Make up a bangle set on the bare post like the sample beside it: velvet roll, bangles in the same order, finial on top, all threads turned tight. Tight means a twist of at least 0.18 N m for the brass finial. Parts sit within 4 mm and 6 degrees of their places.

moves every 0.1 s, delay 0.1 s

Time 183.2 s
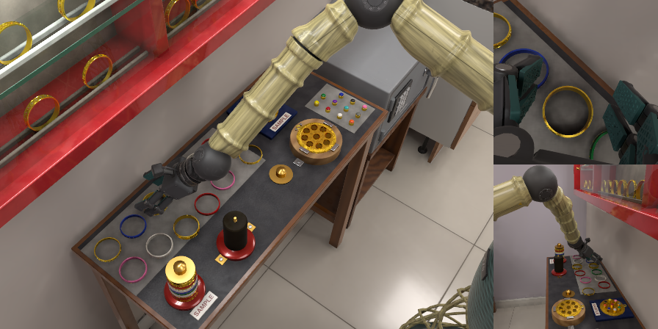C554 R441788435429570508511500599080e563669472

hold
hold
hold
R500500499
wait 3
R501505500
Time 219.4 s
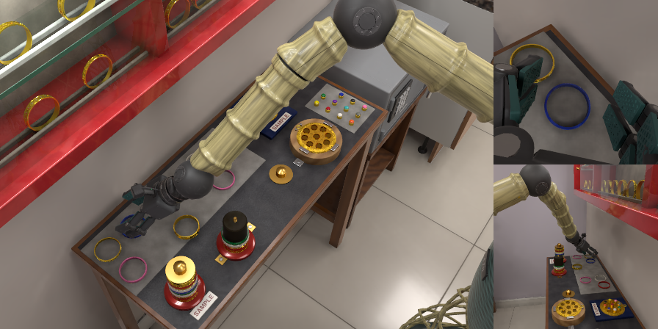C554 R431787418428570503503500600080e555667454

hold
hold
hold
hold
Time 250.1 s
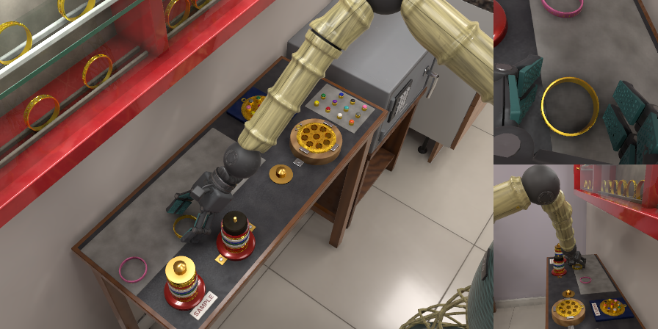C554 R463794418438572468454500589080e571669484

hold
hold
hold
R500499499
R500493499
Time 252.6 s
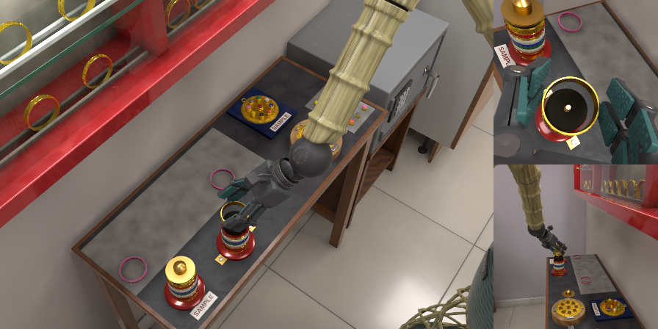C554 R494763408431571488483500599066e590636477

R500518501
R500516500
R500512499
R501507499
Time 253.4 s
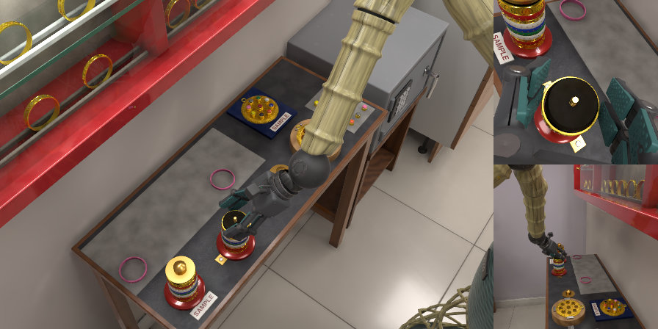C554 R494773408431571488483500599066e585645482

hold
hold
hold
R499498499
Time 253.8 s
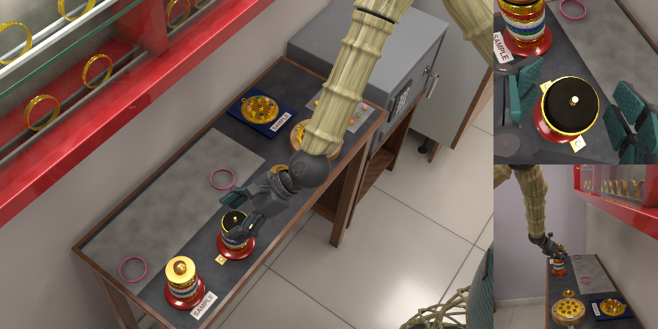C554 R494773408431571488483500599080e585645482

R499492500
R501485501501498499500
R505482505503494495500
R508484510506490492500
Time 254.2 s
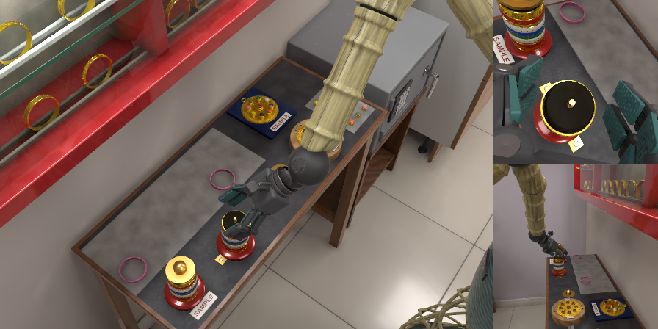C554 R494769409431572487482500598080e587641480

R511493517507488490500
R514505524507487489500
R517512529508487489500
R519514531508487489500
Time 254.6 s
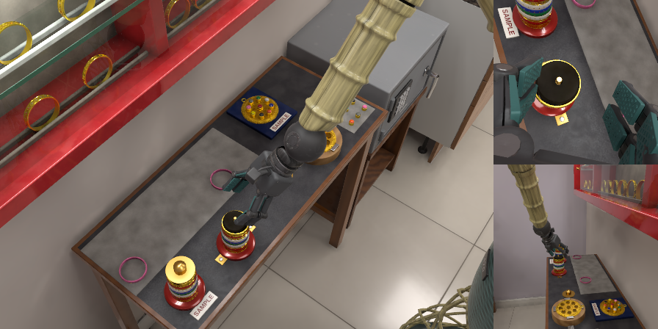C554 R499767416444581484464494593080e593624464

R520515531508486489500
R520515531508486489500
R520516532508487489500e487496465
R520516532508487489500
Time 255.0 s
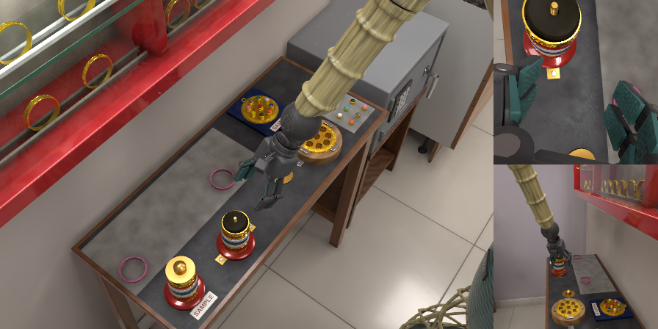C554 R507773430461591483444491583080e591617447

R520516532508487489500
R520516532508487489500
R520516532508486489500
R520516531508486489500
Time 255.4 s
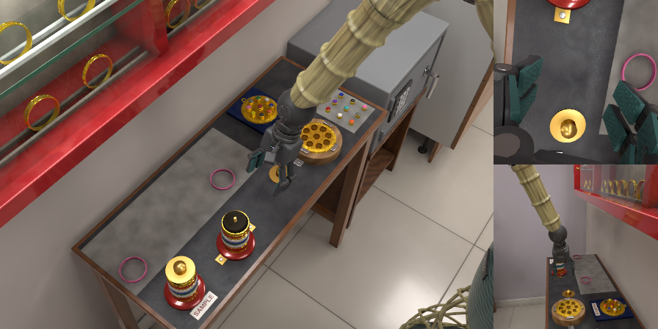C554 R516780444479597488427493568080e585619437

R519515530508487489500
R516513527508489490500
R513511520506492493500
R508507513504494495500
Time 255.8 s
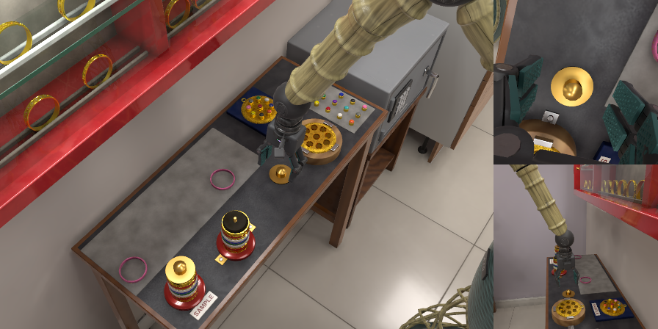C554 R524786458496600496415498552080e578624429

R504504506
hold
hold
hold
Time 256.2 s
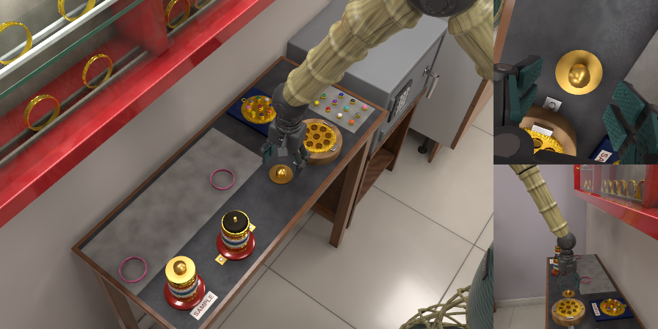C554 R526789461500600500412500547080e575626427

R498507499500500500466
R496515498
R497519498
R499517499
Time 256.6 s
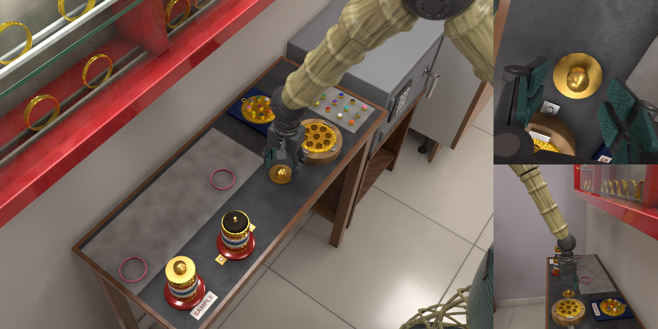C554 R525792461500600500412500547054e573628428

R500509500
hold
hold
R500500499500500500470
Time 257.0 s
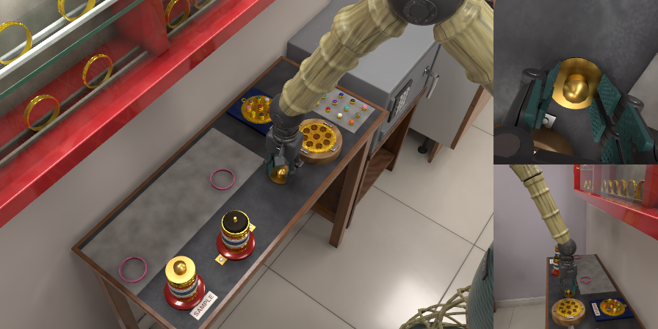C554 R525796461500600500412500547046e571631429

hold
hold
hold
R501499500
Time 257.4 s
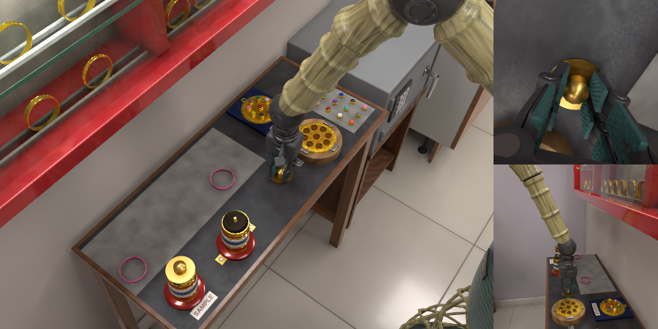C554 R525796461500600500412500547025e571631429

R500492500
R500484499500498500500
R499476495500493500500
R497473490500487500500
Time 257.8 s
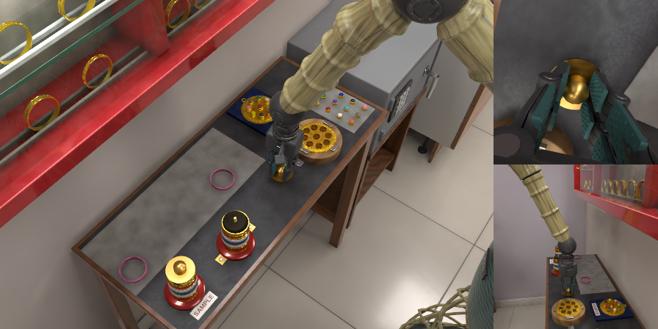C554 R525793461500600500411500546025e572629428

R495478485500484500500
R492484480500482500500e510490494
R490487476500482499500e508492492
R490487473500482500500
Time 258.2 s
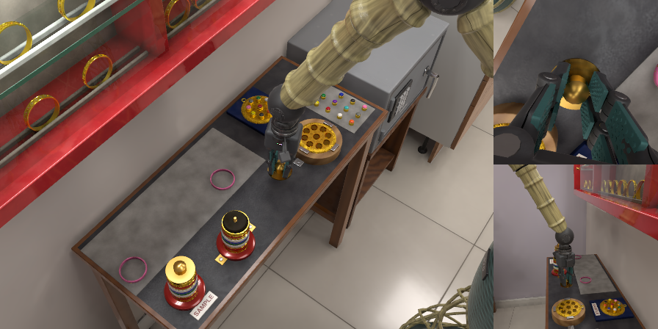C554 R523784454500600500403500524025e578623425

R490487471500482500500
R489487471500482500500
R489487471500482500500
R489487471500482500500
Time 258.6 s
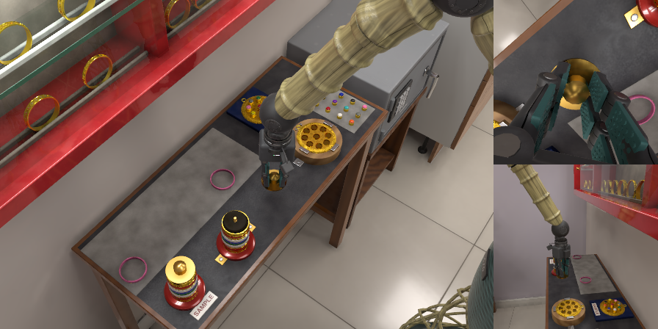C554 R518778442500600500400500497025e581620420

R489486471500482500500
R489487471499482500500
R489487471499482500500
R489487472500482500500
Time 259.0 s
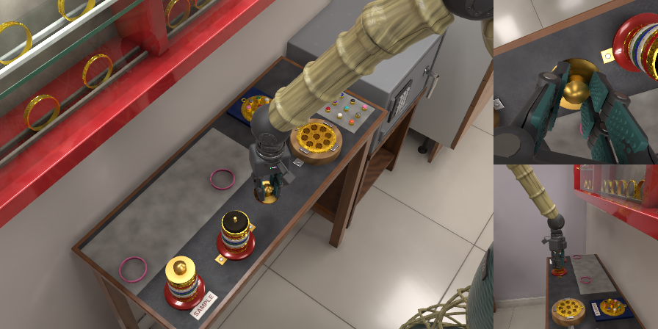C554 R514772429500600500405500469025e583617415

R489487471500482500500
R489487471500483500500
R490487472500483500500
R490488473499482500500
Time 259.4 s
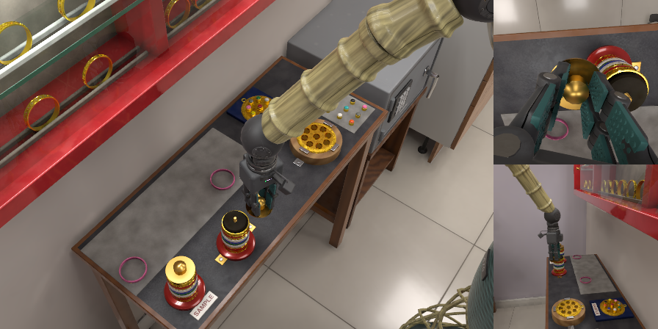C554 R509767416500600500417500444025e585615412

R491491477499483500500
R493494483500485500500
R495499487500489500500
R497502490500489500500e496503507
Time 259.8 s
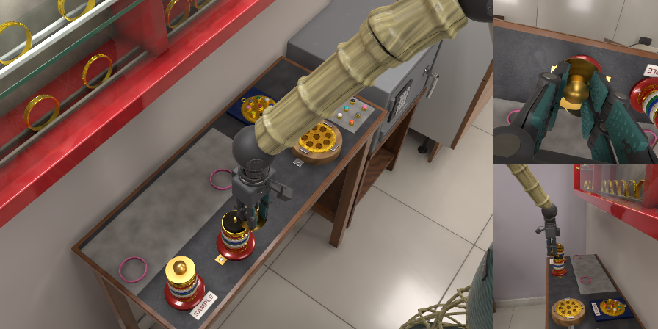C554 R505763406500600500434500425025e586615411

R498502494500476500500
R500501499500460500500
R501500500500452500500
R500500500500452500500
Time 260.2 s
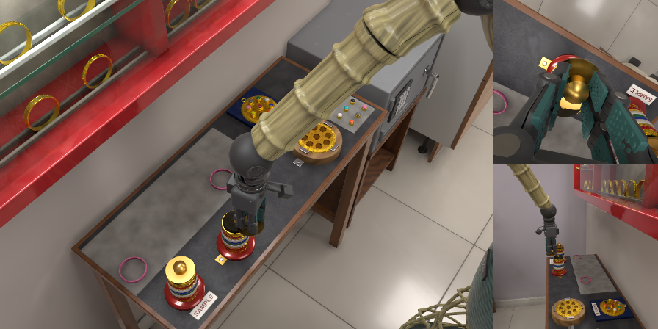C554 R504763403500600500468500405025e584617419

R500500500500452499500
R500500500500452499500
R500500500500451500500e498514542
R500499500500451500500
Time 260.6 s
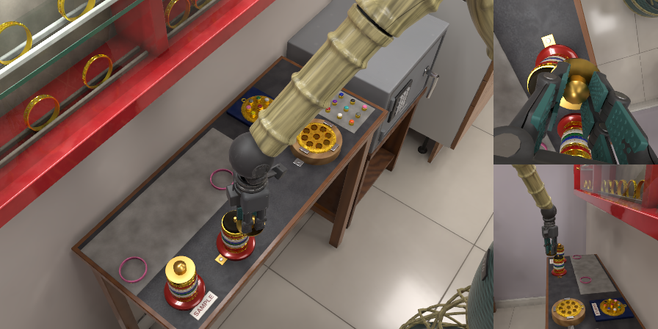C554 R504764403500600500541500409025e583621436

R501500499500451500500
R501500499500452500500
R500500499500452500500e498521535
R500500500500451500500
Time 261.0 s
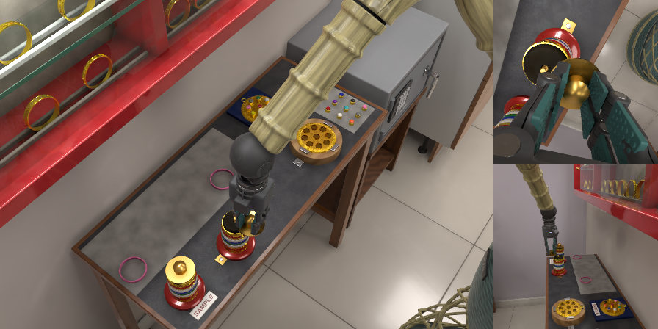C554 R504763403500600500592500461025e582628453

R500500500500451500500
R500500500500455500500
R500500499500473500500e497514517
R500499499500491500500
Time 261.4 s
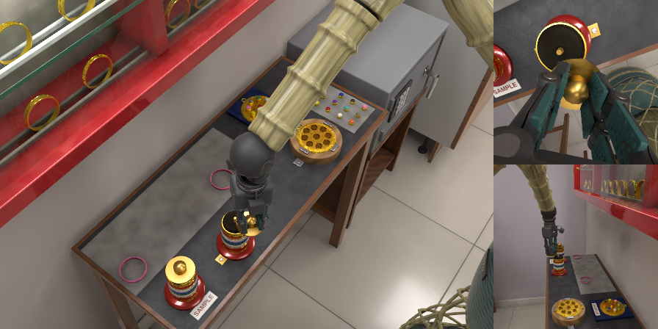C554 R504763403500600500594500533025e581637467

hold
hold
R501500500
hold
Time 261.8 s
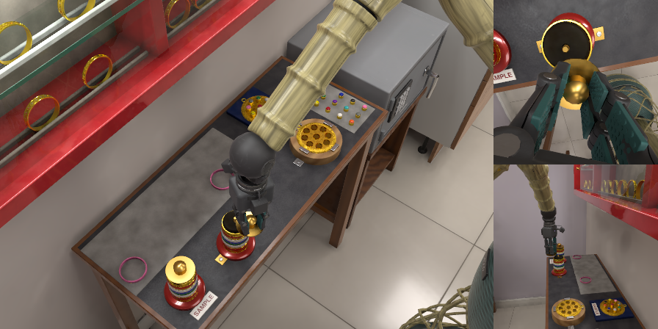C554 R504763403500600500591501541025e581639469

hold
hold
hold
R496500503
R490500507
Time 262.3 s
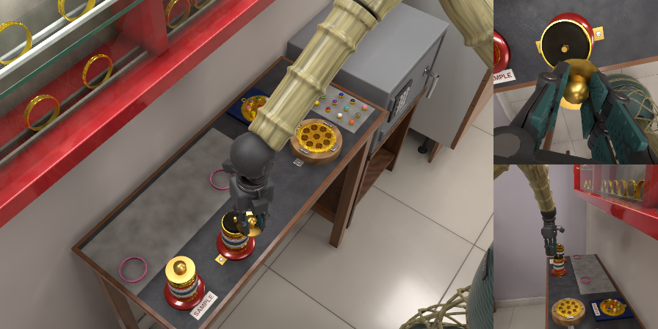C554 R504763403500600500591500541025e581638469

R483499510
R481500512
R486503508
R492505504501499500500
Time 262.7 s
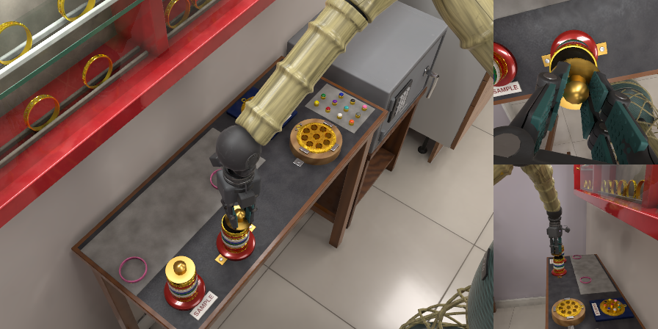C554 R497764408500600499591500540025e579641470

R497503501
R499501500
hold
hold
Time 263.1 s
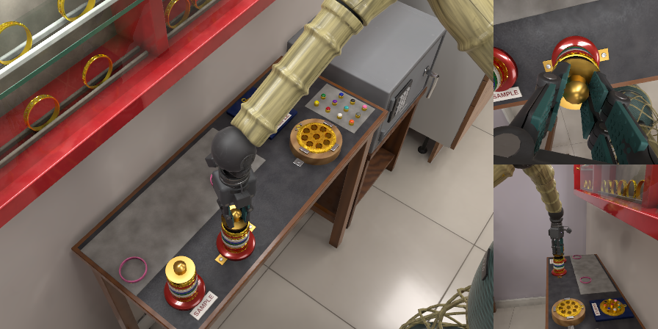C554 R496765409500600500591500541025e577643469

hold
hold
R500499499
R500498499
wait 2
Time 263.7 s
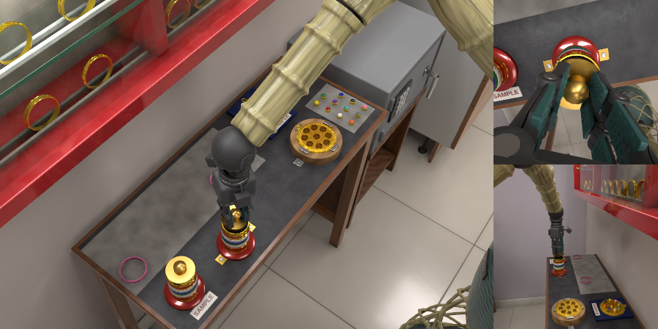C554 R496765408500600500591500541025e577643469

hold
R500502500
R500505500
R500507500
R500507500
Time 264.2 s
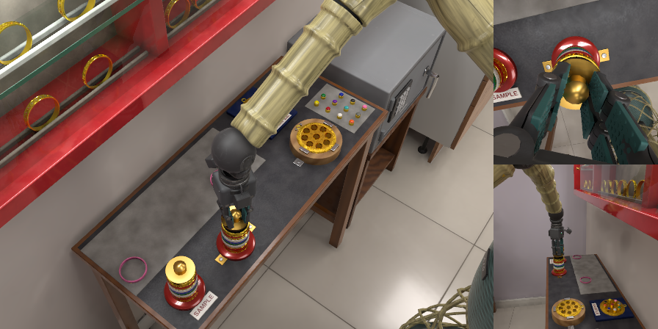C554 R496766409500600500591500541025e577643469

R500504500
hold
hold
R500502499500523501500e500494492
R500501499499545501500
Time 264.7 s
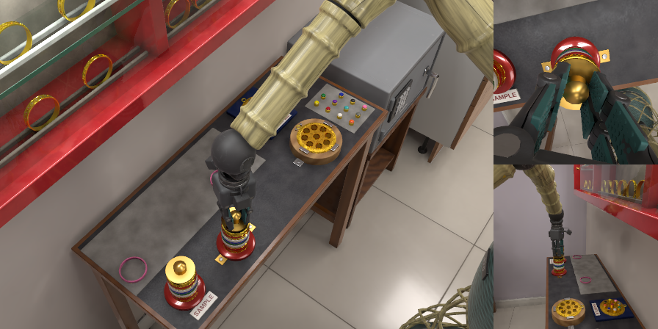C554 R495768409500600500591500541025e576644469

R500501499499552500500
R500501499500553500500
R500501499500552500500
R500501499500552500500
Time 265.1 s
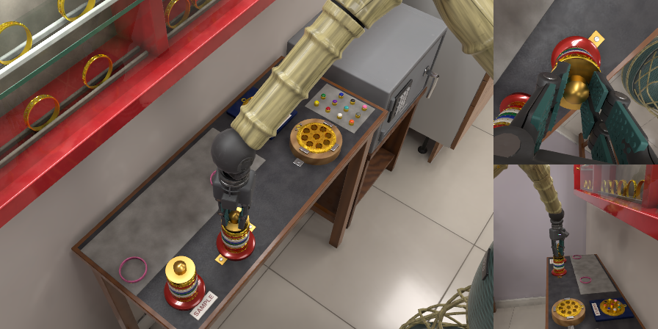C554 R495768409500600499595500469025e577636458

R500501500501553500500e500482462
R500500500501553500500
R500500499500552500500
R500500499500552500500
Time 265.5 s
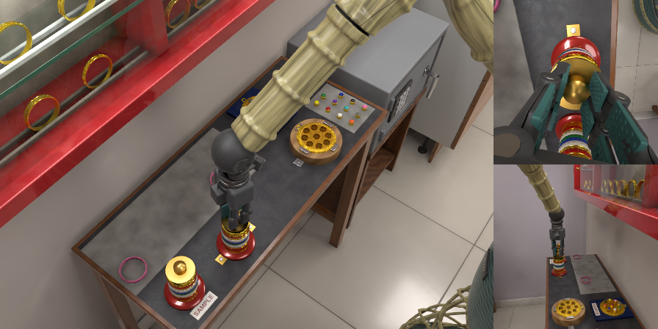C554 R495768409500600499543499410025e577628442

R500500499500552500500
R500500499500552500500
R500499499501552500500e500493459
R500499499501552500500
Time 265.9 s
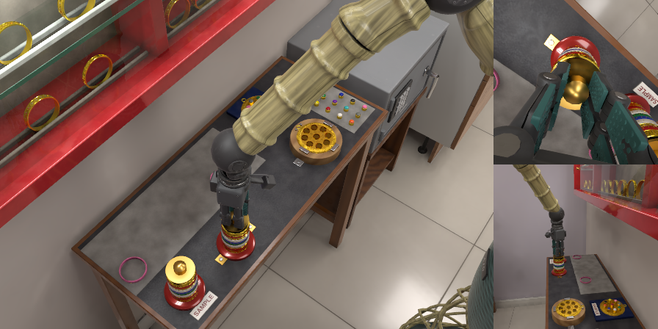C554 R496768409500600499465499406025e578623424

R500499499500552500500
R500499499500551500500
R500499499500549500500e501500478
R500499499501547500500e501500495
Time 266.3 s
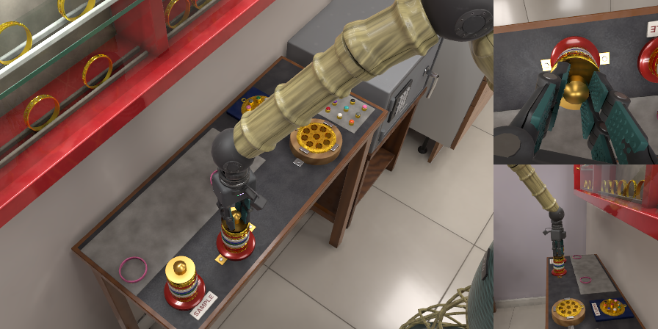C554 R496768409500600499409500459025e578622407

R500499500500545500500e501499503
R500498500500545500500e500499502
R500498499500545501500e500499498
R500498499500545501500e501499501
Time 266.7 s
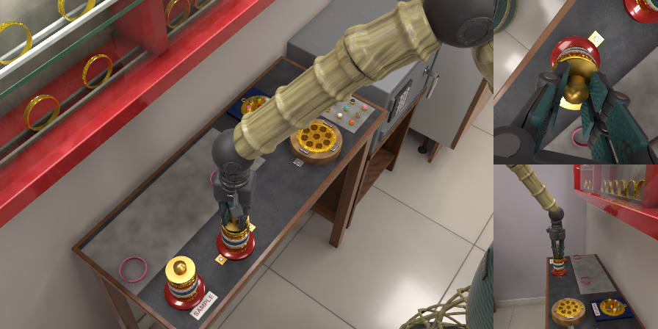C554 R496768409500600500404500529025e578622406

R500498499500541501500e501500500
R500498499499524501500
hold
hold
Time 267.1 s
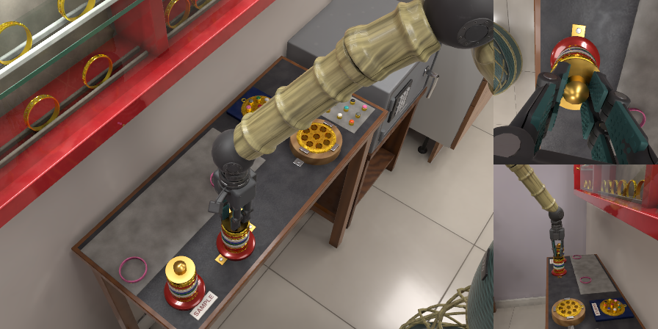C554 R496768409500600500434500575025e578622406

R500498500500500500515
hold
hold
hold
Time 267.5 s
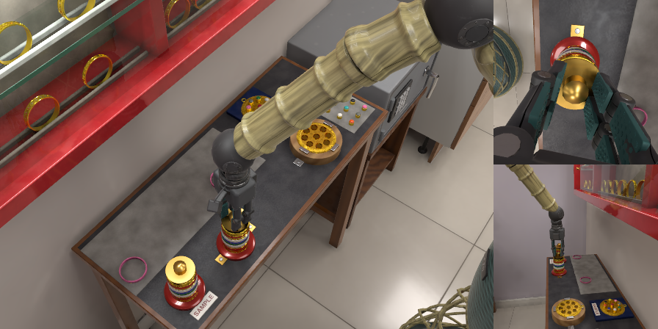C554 R496768409500600500435500576039e578622405

R500501500500494500500
R500500499500475500500
R500499500500456500500
R500499501500449500500e501501541
